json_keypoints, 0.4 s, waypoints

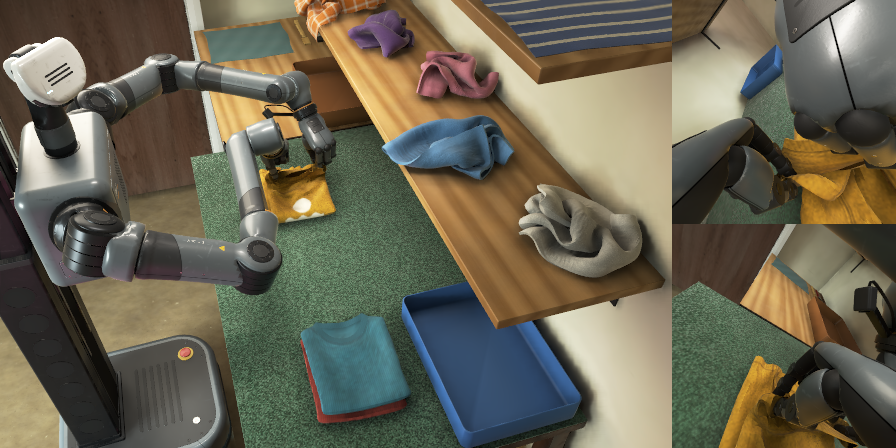R 490 171 70, 5 1 -100, 33 94 2, 0, tips 15 41 123, 24 56 125, 6 45 63, -14 42 56. L 612 163 66, 9 -3 -100, -30 95 -5, 0, tips 16 -34 124, 24 -49 124, 6 -45 63, -14 -43 56. Base. Camera 275 -1099 1070, 21 70 -68, 95 -30 -2
{"right": {"points": [484.5, 170.0, 190.2, 486.6, 161.6, 70.1, 493.3, 180.5, 70.6], "thumb": [15.2, 41.2, 123.4], "index": [24.3, 55.8, 125.2], "middle": [5.6, 45.1, 63.2], "ring": [-13.5, 42.5, 56.1]}, "left": {"points": [600.9, 166.4, 185.2, 609.3, 172.7, 65.3, 615.2, 153.6, 66.4], "thumb": [16.0, -33.5, 123.8], "index": [23.6, -48.7, 124.2], "middle": [5.6, -45.2, 63.2], "ring": [-13.5, -42.6, 56.4]}, "base": [0.0, 0.0, 0.000]}

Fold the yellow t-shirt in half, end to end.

{"right": {"points": [488.0, 192.0, 174.5, 487.0, 183.9, 54.3, 493.7, 202.7, 54.7], "thumb": [18.4, 51.9, 120.0], "index": [23.7, 45.1, 121.5], "middle": [5.6, 44.9, 63.8], "ring": [-13.3, 41.4, 57.7]}, "left": {"points": [606.4, 188.4, 171.7, 610.8, 195.4, 51.5, 616.8, 176.4, 52.3], "thumb": [17.3, -46.3, 120.3], "index": [22.7, -38.2, 119.5], "middle": [5.6, -45.2, 63.1], "ring": [-13.4, -42.2, 56.6]}, "base": [0.0, 0.0, -0.001]}
